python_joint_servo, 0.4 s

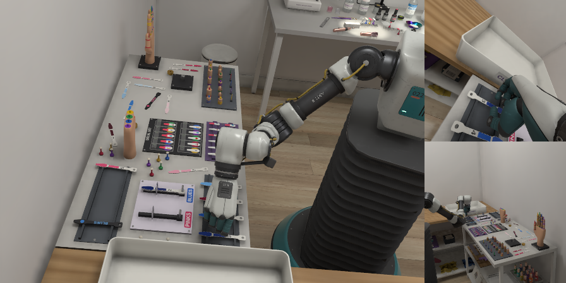R joints 35 37 96 45 -84 -10, 576 -402 39, 0 0 -100, 96 26 0, 7, tips 18 31 106, 18 63 108, 6 43 74, -10 40 66, -21 39 60. Torso joints 214. Base. Camera 1242 -270 854, -75 -22 -63, -36 93 11
arm.servo_j([0.610, 0.641, 1.670, 0.788, -1.459, -0.174])
arm.gripper.move(0.007)
arm.move_thumb(0.018, 0.031, 0.106)
arm.move_index(0.018, 0.063, 0.108)
arm.move_middle(0.006, 0.043, 0.074)
arm.move_ring(-0.010, 0.040, 0.066)
arm.move_little(-0.021, 0.039, 0.060)
torso.move(0.214)
base.move(0.000, 0.000, 0.000)

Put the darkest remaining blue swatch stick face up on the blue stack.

arm.servo_j([0.635, 0.626, 1.644, 0.798, -1.473, -0.219])
arm.gripper.move(0.004)
arm.move_thumb(0.018, 0.033, 0.105)
arm.move_index(0.018, 0.061, 0.107)
arm.move_little(-0.021, 0.039, 0.059)
